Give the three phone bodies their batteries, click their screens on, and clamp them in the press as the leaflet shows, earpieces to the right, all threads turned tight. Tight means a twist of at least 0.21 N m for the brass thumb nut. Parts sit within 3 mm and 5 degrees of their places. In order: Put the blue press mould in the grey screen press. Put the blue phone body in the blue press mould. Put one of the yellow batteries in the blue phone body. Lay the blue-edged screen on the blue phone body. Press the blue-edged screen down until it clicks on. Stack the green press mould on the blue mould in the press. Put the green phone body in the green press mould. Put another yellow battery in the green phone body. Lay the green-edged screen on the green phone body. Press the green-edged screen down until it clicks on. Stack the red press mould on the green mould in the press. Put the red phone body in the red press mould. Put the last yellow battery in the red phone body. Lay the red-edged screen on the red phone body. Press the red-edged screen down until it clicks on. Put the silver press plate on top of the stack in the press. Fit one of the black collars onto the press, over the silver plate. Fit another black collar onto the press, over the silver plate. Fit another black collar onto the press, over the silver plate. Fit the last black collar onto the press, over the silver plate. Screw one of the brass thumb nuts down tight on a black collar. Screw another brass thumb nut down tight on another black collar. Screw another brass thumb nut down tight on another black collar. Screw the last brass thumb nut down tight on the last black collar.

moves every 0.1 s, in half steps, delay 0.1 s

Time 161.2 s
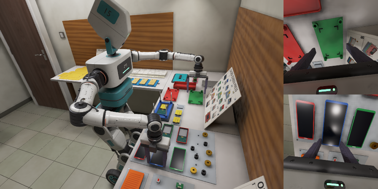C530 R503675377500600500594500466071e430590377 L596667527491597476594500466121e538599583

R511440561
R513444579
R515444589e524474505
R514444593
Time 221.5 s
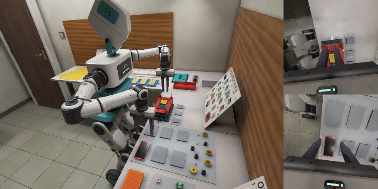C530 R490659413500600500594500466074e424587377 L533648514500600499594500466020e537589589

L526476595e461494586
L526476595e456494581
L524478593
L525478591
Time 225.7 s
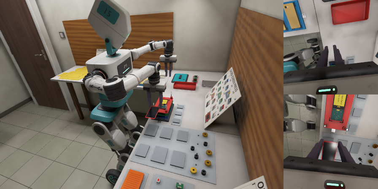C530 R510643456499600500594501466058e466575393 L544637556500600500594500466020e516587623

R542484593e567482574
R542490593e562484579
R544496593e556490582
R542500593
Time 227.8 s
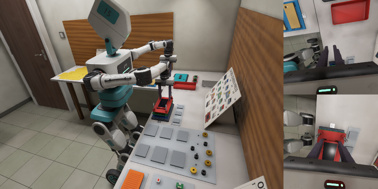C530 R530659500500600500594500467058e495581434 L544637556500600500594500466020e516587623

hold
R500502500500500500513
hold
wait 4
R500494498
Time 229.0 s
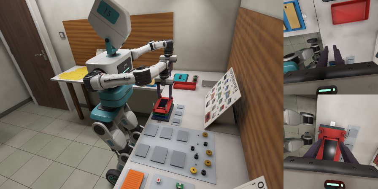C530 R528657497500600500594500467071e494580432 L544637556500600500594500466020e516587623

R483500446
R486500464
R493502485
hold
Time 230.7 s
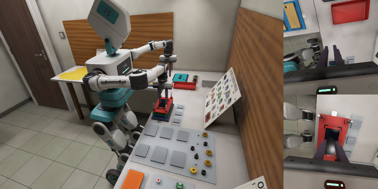C530 R525659487501600501594500466034e490580421 L544637556500600500594500466020e516587623

hold
R500500498
R499474494
R492446481
R482432463
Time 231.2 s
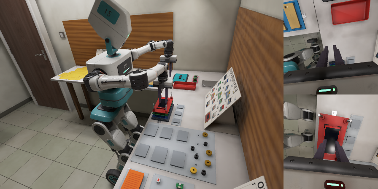C530 R525655486500600500594500467034e490579421 L544637556500600500594500466020e516588623

R473434442500502500500e461460449
R469442431
R473454440
R481468457
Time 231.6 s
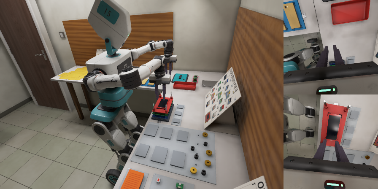C530 R519641474501600501594500466034e482572410 L544637556500600500594500466020e516587623

R489484478
hold
L500500500
hold
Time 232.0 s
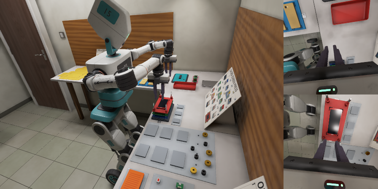C530 R517638470500600501594500466034e477570405 L544637556500600500594500466020e516587623

B501500500
B509500500
B523500500
B538500500
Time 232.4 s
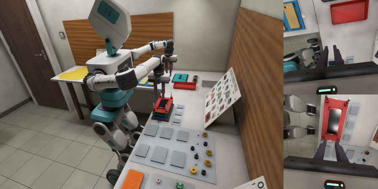C530 R518638469500600500594500466034e479570405 L545637555500600500594500466020e517587623

B549500500
B554500500
B552500501
B545500501
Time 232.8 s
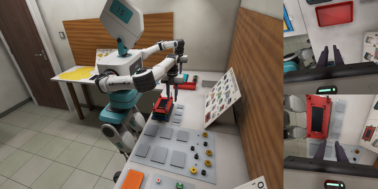C530 R539638462500600500594500466034e497570399 L567637547500600500594500466020e535587616

B533500500
B517500500
hold
hold
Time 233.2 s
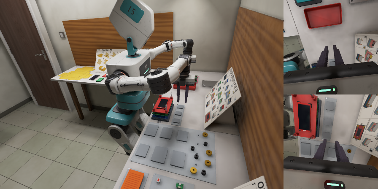C530 R551639457499600501594501466034e511570393 L578637543499600500594501466020e550587611

hold
hold
hold
hold
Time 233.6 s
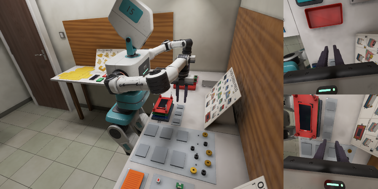C530 R550638458500600500594500466034e511570394 L577637544500600500594500466020e549587611

L502500502500498500540
L520506510498488498540
L541514520496474499540
L561520528493462497540
L574522533493454495540
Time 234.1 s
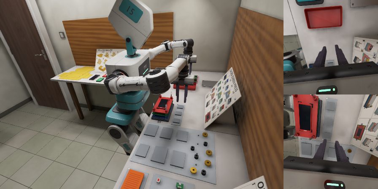C530 R550638458500600500594500466034e511570394 L582639546500600498597499475045e548588612

L582524538491450496540
L584524540491448496540
L584526540492448493540
L584524538492448493522
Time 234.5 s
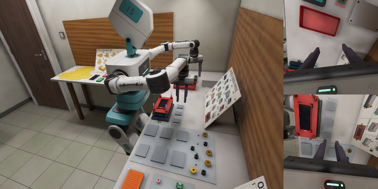C530 R550638458500600500594500466034e511570394 L599644554504600493599497512099e547590613

L584524538492448493500
L585524537492448493500
L584524540492450493500
L584522540491450494500e519502484
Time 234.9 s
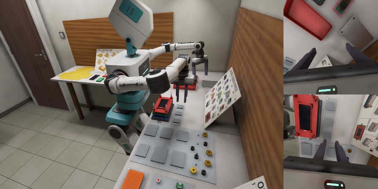C530 R550638458500600500594500466034e511570394 L617649562511599490587495549121e549592612

L584524540491448494500e522498479
L585524537492448493500e525504472
L584522538492450493500
L579522537493452495500
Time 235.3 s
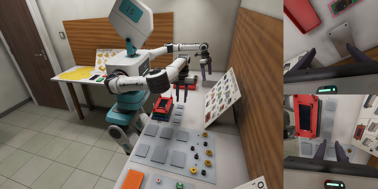C530 R550638458500600500594500466034e511570394 L635655571518598489562497579121e553593607

L563526530495460495500
L547532519497472495500
L526538509497486496500
L511540502
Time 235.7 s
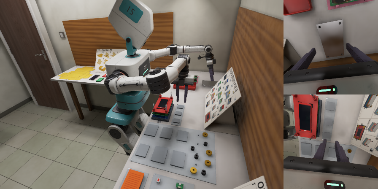C530 R551638458500600500594500466034e511570394 L648660577523597491538500593121e559595599

L502526500
hold
L500500500
hold
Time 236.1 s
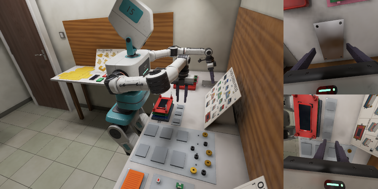C530 R551638458500600500594500466034e511570394 L650666578524597491534500594121e560598598

L500502500
L507514503
L511528504
L511536502
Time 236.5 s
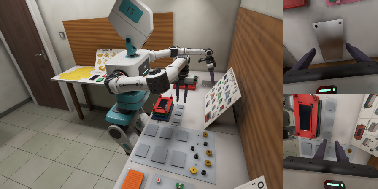C530 R550638458500600500594500466034e511570394 L651669579524597491534500594121e560598597

L506534501
L502532502
L502526500
L500516500
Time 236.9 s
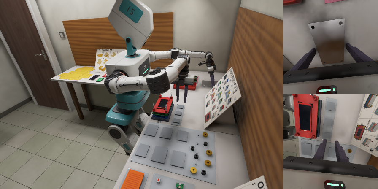C530 R550638458500600500594500466034e511570394 L652676579524597491534500594121e562602594

hold
hold
hold
L500500502500500500473
hold
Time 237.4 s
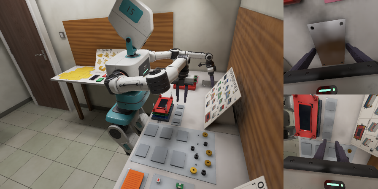C530 R551638458500600500594500466034e511570394 L652677579524597491534500594121e562602594

hold
L500500498
hold
hold
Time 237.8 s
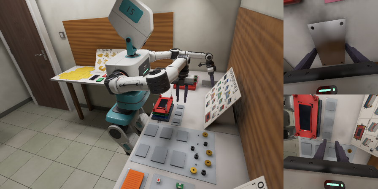C530 R550638458500600500594500466034e511570394 L652677579524597491534500594110e562602594

L500486500
L500460500
L497432496500504498500
L486416491500512500500e486460523
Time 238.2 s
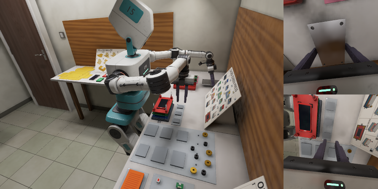C530 R551639458500600500594500466034e511570394 L652672579524597491535500594110e562601594

L470420482500526500500
L449436472500542500500
L433446463500552500500
L424446459500558500500
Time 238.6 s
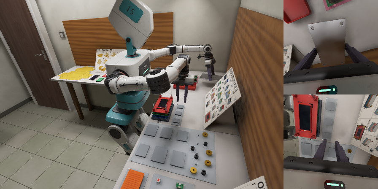C530 R551638458500600500594500466034e511570394 L644657574521597486556499583110e558595601

L422444457498562500500
L422446457498562500500
L425448452498562500500
L428454448500562502500
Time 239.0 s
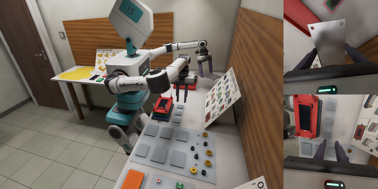C530 R551638458500600500594500466034e511570394 L627646565513597478587499549110e551592610

L433458443500562502500
L438466437498562500500
L442474430498562500500e513490485
L445480424500562500500e523490475
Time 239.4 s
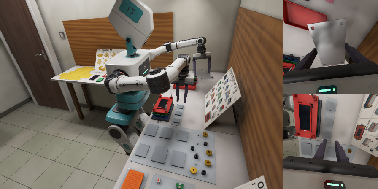C530 R551638458500600500594500466034e511570394 L614639555503597475599500510110e550591610

L452486416500560500500e531494465
L455492413498560502500e534498458
L459494413498560500500
L462496414498560500500
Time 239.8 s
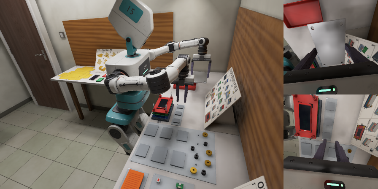C530 R551638458500600500594500466034e511570394 L602637535489597477591500459110e557589603

L468498423500552500500
L476498442500538500500
L484498464498524500500
L493496487
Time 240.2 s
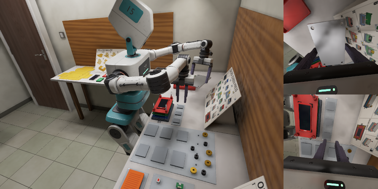C530 R551638458500600500594500466034e511570394 L597637521482597482573501432110e564590591

L498496498
hold
hold
hold
hold
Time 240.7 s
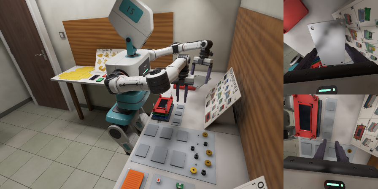C530 R551638458500600500594500466034e511570394 L596637519481597482570500428110e565590590

B499500505
B498500513
B497500522
B496500530
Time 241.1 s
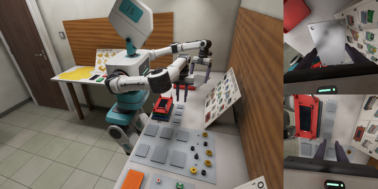C530 R551638459500600500595500468034e512570395 L595637521482597482571500430110e563590592

R500500502 B494500539
L498496502 B493500547
B493499554
B492499561
